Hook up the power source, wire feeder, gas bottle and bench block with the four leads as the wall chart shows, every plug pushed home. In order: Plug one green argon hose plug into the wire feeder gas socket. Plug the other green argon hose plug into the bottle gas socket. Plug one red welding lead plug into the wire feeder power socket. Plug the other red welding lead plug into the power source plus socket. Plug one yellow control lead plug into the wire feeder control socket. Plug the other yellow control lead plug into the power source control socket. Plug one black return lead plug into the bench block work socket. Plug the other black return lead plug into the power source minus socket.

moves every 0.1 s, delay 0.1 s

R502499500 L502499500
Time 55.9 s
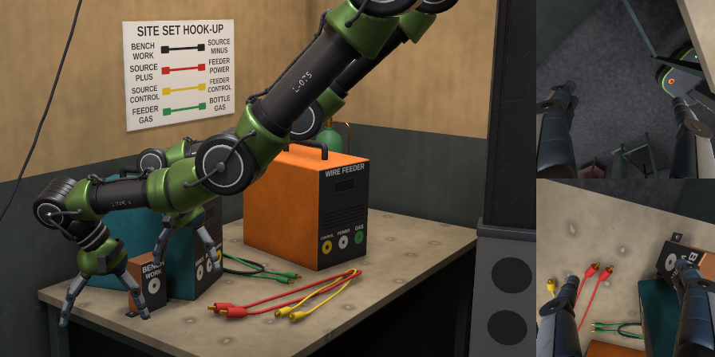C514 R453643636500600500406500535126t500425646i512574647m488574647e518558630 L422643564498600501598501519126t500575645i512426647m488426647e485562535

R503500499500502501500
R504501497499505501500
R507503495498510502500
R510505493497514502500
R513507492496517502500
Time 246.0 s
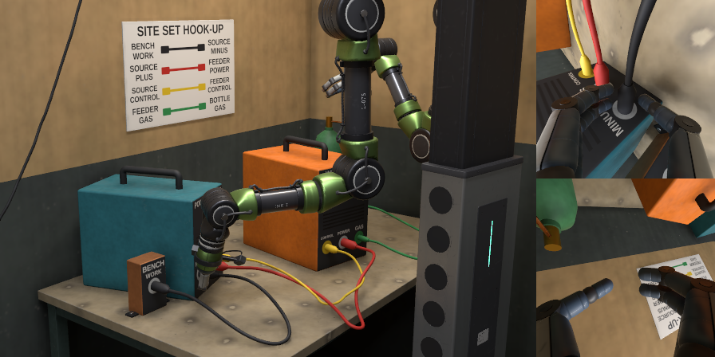C514 R547570822420559513469478407031t500476629i512524630m488524630e618597749 L463661666491567574476570433034t500526645i512475647m488475647e553599662

L501496499
L502492498
L502487496500500501500
L503482494499500501500
L503478492498500502500
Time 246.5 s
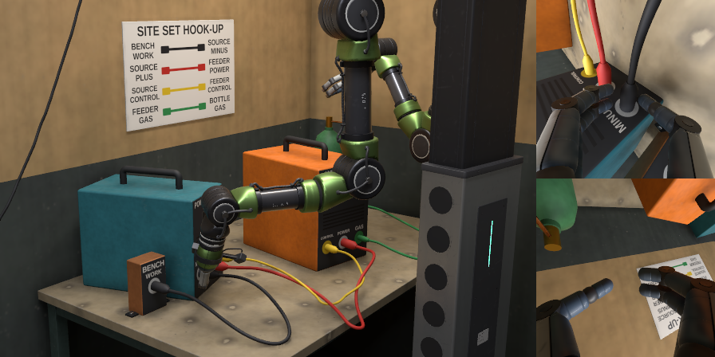C514 R547570822420559513469478407031t500476629i512524630m488524630e618597749 L463659665491567574476570433034t500526645i512475647m488475647e554599663

L504476490498500502500
L504474488497500502500
L505473486497499502500
L506473486496499502500
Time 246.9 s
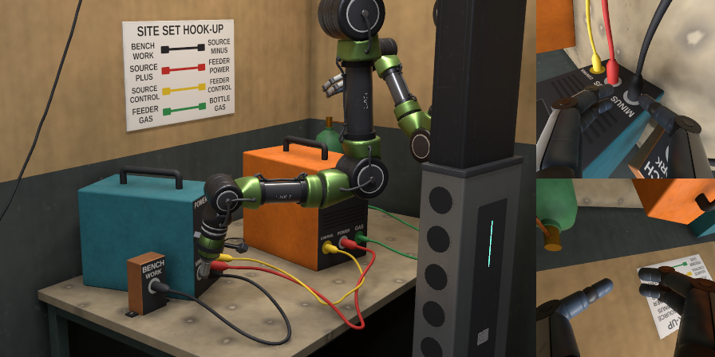C514 R547570822420559513469478407031t500476629i512524630m488524630e618597749 L464651661489569572475568431034t500526645i512475647m488475647e556598664

L507473486496499502500t500505501i500495500m500496500
L508473487496499503500t500513501i500486500m500487500
L509474488496499503500t500517500i500483500m500483500
L511475489496499503500i500486500
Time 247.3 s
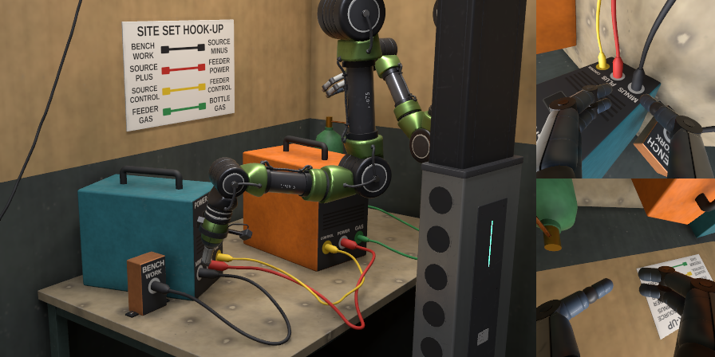C514 R547570822420559513469478407031t500476629i512524630m488524630e618597749 L466642657486572568474563427049t500534646i512468647m488468647e558598665

L512476490496499502500
L512477493497499502500
L512479495497499502500
L513482499498499502500
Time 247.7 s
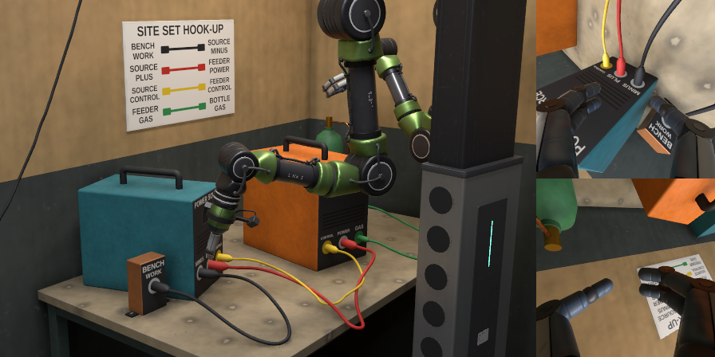C514 R547570822420559513469478407031t500476629i512524630m488524630e618597749 L470634654483575564473559424069t500544645i512457647m488457647e561597667

L514484502498500502500
L514487506499500502500
L514490509
L515494514502500501500
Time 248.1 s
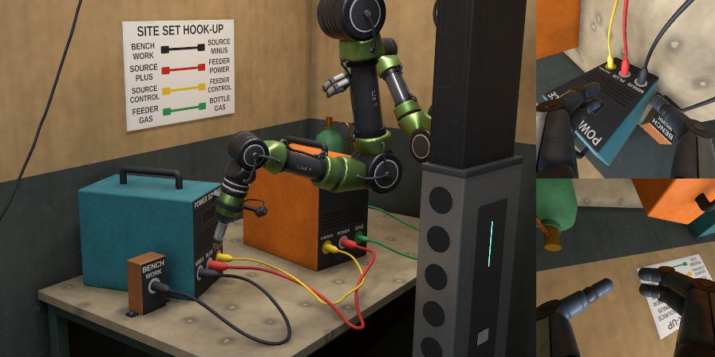C514 R547570822420559513469478407031t500476629i512524630m488524630e618597749 L474629655481576563472557423070t500544645i512457647m488457647e566596669

L515497517
L514500519504501500500
L513503520504501500500
L511504518504501499500
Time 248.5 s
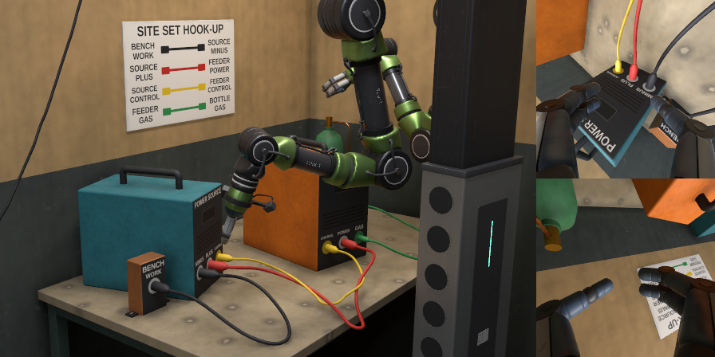C514 R548570822420559513469478407031t500476629i512524630m488524630e618597749 L479628661481574565472559424070t500544645i512457647m488457647e573595671

L509504515503501499500
L506502509
hold
L502500501501500500500
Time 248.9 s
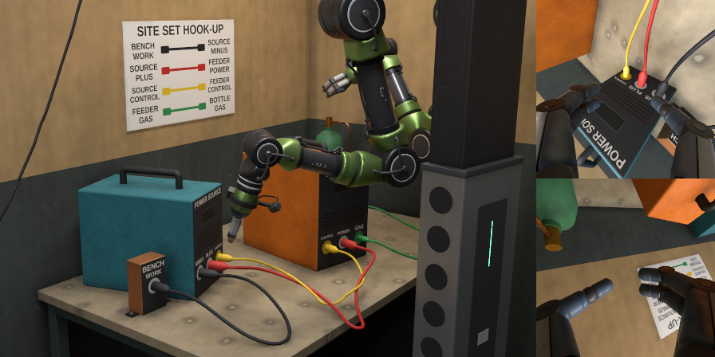C514 R548570822420559513469478407031t500476629i512524630m488524630e618597749 L481629666482572567471561426070t500544645i512457647m488457647e576593671

L501500499
hold
hold
hold
